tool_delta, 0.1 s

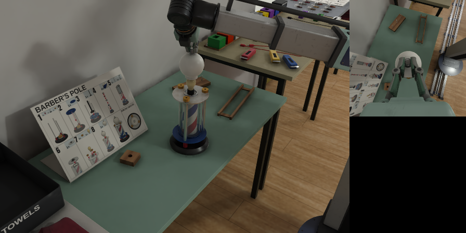R 61 465 1112, 19 77 61, 96 0 -29, 14. Base. Camera 893, 0 56 83, 100 0 0

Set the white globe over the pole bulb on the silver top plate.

R480499524500500500492 B500500500
